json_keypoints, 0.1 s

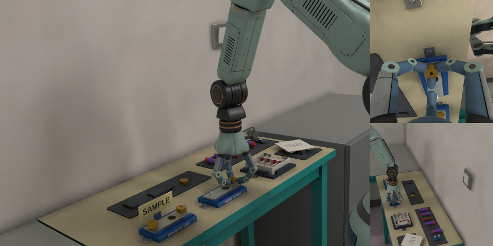R 370 -215 24, 1 0 -100, -49 87 0, 21, tips 0 -18 133, 16 9 133, -17 10 133. Base. Camera 53 842 485, 38 -89 -25, -93 -37 -8
{"arm": {"points": [369.3, -215.0, 144.4, 380.4, -233.1, 24.5, 360.2, -197.1, 24.3], "thumb": [0.0, -18.0, 132.6], "index": [16.3, 9.1, 132.7], "middle": [-16.6, 9.7, 132.6]}, "base": [0.0, 0.0, 0.000]}

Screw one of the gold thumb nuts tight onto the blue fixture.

{"arm": {"points": [369.2, -214.5, 144.3, 371.3, -228.0, 24.4, 368.8, -202.0, 24.3], "thumb": [0.0, -16.7, 130.5], "index": [12.3, 7.1, 129.7], "middle": [-13.1, 7.2, 129.6]}}
